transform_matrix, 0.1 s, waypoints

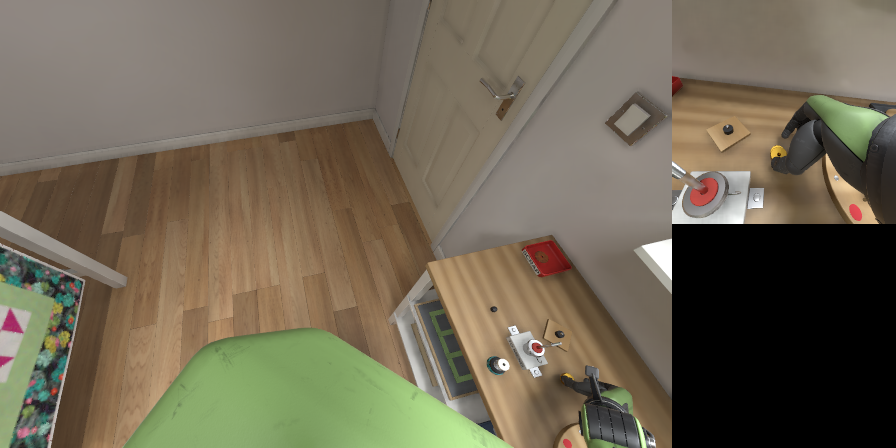R 406 -453 48, 35 16 -93, 40 -91 0, 21, tips 15 22 124, 15 72 125, 6 44 73, -10 40 66. Base. Camera 108 34 789, 44 26 -86, 51 -86 0
matrix: 0.847 0.404 0.346 0.406 0.373 -0.915 0.155 -0.453 0.379 -0.003 -0.925 0.048; gripper: 0.021; thumb: 0.015 0.022 0.124; index: 0.015 0.072 0.125; middle: 0.006 0.044 0.073; ring: -0.010 0.040 0.066
base: 0.000 0.000 0.000

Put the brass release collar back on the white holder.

matrix: 0.844 0.412 0.345 0.406 0.380 -0.911 0.159 -0.451 0.380 -0.003 -0.925 0.040; gripper: 0.023; thumb: 0.014 0.021 0.124; index: 0.015 0.073 0.125; middle: 0.006 0.043 0.073; ring: -0.010 0.040 0.067
